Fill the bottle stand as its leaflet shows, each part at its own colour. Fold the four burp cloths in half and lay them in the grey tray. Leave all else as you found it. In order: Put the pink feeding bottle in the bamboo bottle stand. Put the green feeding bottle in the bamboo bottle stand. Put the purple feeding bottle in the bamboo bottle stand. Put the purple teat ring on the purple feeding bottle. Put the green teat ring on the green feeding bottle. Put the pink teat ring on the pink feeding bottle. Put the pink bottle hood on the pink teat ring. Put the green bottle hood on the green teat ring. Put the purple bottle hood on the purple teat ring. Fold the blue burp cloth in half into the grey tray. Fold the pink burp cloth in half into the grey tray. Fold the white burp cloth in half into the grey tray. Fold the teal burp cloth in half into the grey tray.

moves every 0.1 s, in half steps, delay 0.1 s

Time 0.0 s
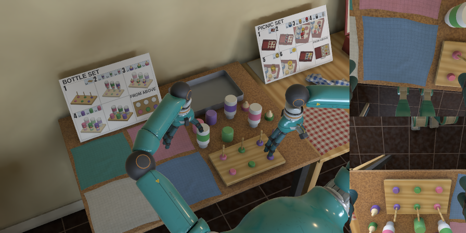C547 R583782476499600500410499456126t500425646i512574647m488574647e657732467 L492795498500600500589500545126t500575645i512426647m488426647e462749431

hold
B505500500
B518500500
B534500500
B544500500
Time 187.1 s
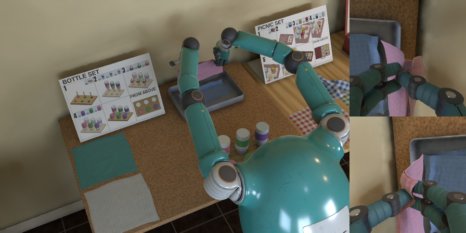C547 R534812631482589542535545418000t500495640i512507644m488505645e607767567 L491811615482589542465455582000t500497641i512484645m488485645e503768516

hold
hold
hold
hold
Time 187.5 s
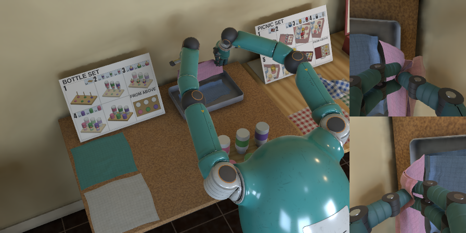C547 R534812631482589542535545418000t500495640i512507644m488505645e607767567 L491811615482589542465455582000t500497641i512484645m488485645e503768516

hold
hold
hold
R499506503 L499506503
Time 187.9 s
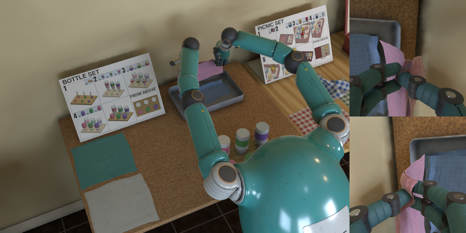C547 R534812631482589542535545418000t500495640i512507644m488505645e607767567 L491811615482589542465455582000t500497641i512484645m488485645e503768516

R498514505 L496514506
R497522508503500501500 L496522509501500502500
R496524509 L496524509
R497526508t500520488 L497526508503500501500
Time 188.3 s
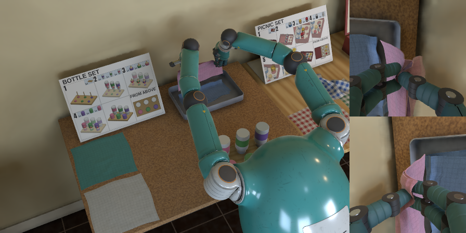C547 R533814632482589542535546418000t500495640i512507644m488505645e607768568 L491813616482589542465454582000t500497641i512484645m488485645e505770517

R498526505 L498528505
R498528501501500502500 L498528501
R500528496i500482491 L500528496
R504528494500500500500 L503528492
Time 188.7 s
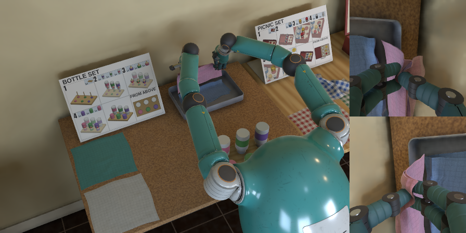C547 R533820633481588543535547419000t500495641i512507644m488505645e607771568 L490819617481588543465453581000t500497641i512484645m488485645e504773517

R504524491m500477487 L505526488
R507524487499500498500t500521487 L505524484497500499500
R508524485497500499500 L508522480
R509522482497500499500 L508524480497500499500
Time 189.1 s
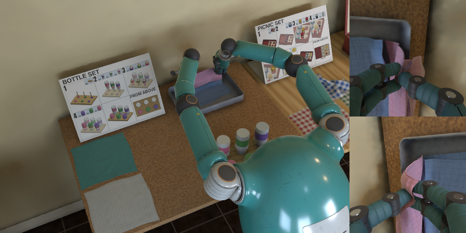C547 R534826631482589543535547419000t500495641i512507644m488505645e609773569 L491825615482589543465454581000t500497641i512484645m488485645e497773515

R509520482497500499500 L506522481497500499500
R507522483497500499500 L508522480497500499500
R508522485497500499500 L508522480496500497500
R510522484496500497500 L509522482496500497500
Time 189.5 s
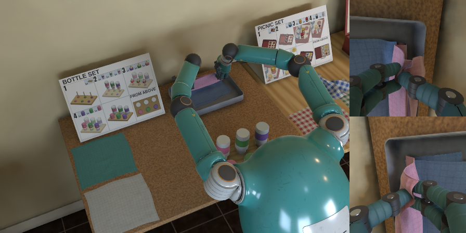C547 R535831627482589541535545418000t500495641i512507644m488505645e613774570 L493830610482589541465455582000t500497641i512484645m488485645e492772513

R509520482495500498500 L508522480495500498500
R508520480495500498500 L508522480495500498500
R508520480495500498500 L508520480495500498500
R509520482495500498500e505498502 L508520480495500498500
